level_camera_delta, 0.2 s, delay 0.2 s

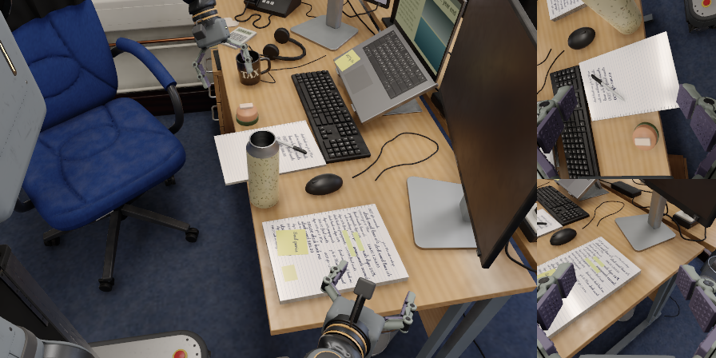R 173 651 360, 48 32 81, 86 0 -51, 106. L -109 626 911, 31 84 -45, -94 34 -2, 106. Camera 872, -1 74 67, 100 1 0

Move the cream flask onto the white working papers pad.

R477505566511491495500 L547471387450452523500
